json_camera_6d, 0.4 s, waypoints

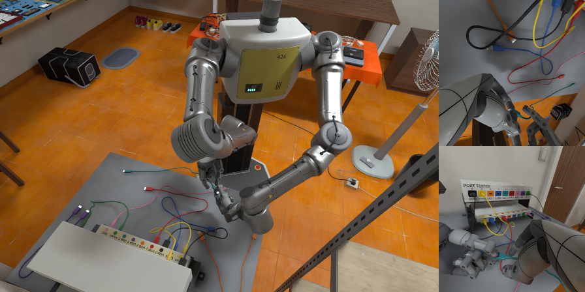R -28 147 941, 9 93 36, -90 23 -37, 11, tips 15 32 135, 16 71 136, 7 47 79, -11 43 71. L -12 166 927, -50 -67 55, 16 -70 -70, 0, tips 18 -41 122, 19 -60 123, 7 -48 68, -11 -47 60. Base. Camera 923, 4 -65 -76
{"right": {"position": [-0.028, 0.147, 0.941], "rotation": [0.425, 0.295, -0.856, -0.901, 0.232, -0.367], "gripper": 0.011, "thumb": [0.015, 0.032, 0.135], "index": [0.016, 0.071, 0.136], "middle": [0.007, 0.047, 0.079], "ring": [-0.011, 0.043, 0.071]}, "left": {"position": [-0.012, 0.166, 0.927], "rotation": [-0.851, 0.262, -0.456, 0.158, -0.699, -0.698], "gripper": 0.000, "thumb": [0.018, -0.041, 0.122], "index": [0.019, -0.060, 0.123], "middle": [0.007, -0.048, 0.068], "ring": [-0.011, -0.047, 0.060]}, "base": [0.000, 0.000, 0.000]}

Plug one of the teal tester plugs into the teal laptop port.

{"right": {"position": [-0.027, 0.148, 0.936], "rotation": [0.483, 0.317, -0.816, -0.874, 0.237, -0.424], "gripper": 0.007, "thumb": [0.015, 0.035, 0.134], "index": [0.016, 0.069, 0.135], "middle": [0.006, 0.047, 0.080], "ring": [-0.011, 0.044, 0.071]}, "left": {"position": [-0.011, 0.166, 0.927], "rotation": [-0.851, 0.262, -0.456, 0.158, -0.699, -0.698], "gripper": 0.000, "thumb": [0.017, -0.051, 0.117], "index": [0.020, -0.052, 0.119], "middle": [0.007, -0.048, 0.068], "ring": [-0.011, -0.047, 0.060]}, "base": [0.000, 0.000, 0.000]}
